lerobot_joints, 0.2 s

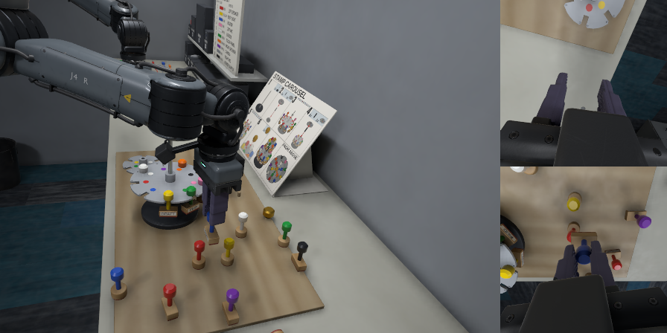R joints -10 1 27 96 -57 -84 12, 326 -353 157, 1 0 -100, 31 -95 0, 20. L joints -36 31 -20 120 -37 -72 -9, 144 203 169, 0 0 -100, -98 -20 0, 42. Torso joints 696. Base. Camera 246 -852 537, 23 85 -48, 97 -20 11
{"right_j1.pos": -10.4, "right_j2.pos": 0.8, "right_j3.pos": 26.5, "right_j4.pos": 95.8, "right_j5.pos": -56.5, "right_j6.pos": -83.5, "right_j7.pos": 12.1, "right_grip.pos": 22, "left_j1.pos": -36.2, "left_j2.pos": 30.5, "left_j3.pos": -19.9, "left_j4.pos": 120.4, "left_j5.pos": -36.7, "left_j6.pos": -71.9, "left_j7.pos": -8.9, "left_grip.pos": 45, "t1.pos": 696.5, "forward.pos": 0.0, "left.pos": 0.0, "turn_left.pos": 0.0}

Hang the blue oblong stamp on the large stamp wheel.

{"right_j1.pos": -19.2, "right_j2.pos": 0.7, "right_j3.pos": 21.8, "right_j4.pos": 103.2, "right_j5.pos": -60.4, "right_j6.pos": -81.1, "right_j7.pos": 9.3, "right_grip.pos": 0, "left_j1.pos": -36.2, "left_j2.pos": 30.6, "left_j3.pos": -20.1, "left_j4.pos": 120.4, "left_j5.pos": -36.5, "left_j6.pos": -71.8, "left_j7.pos": -8.9, "left_grip.pos": 45, "t1.pos": 696.5, "forward.pos": -0.1, "left.pos": 0.0, "turn_left.pos": 0.0}
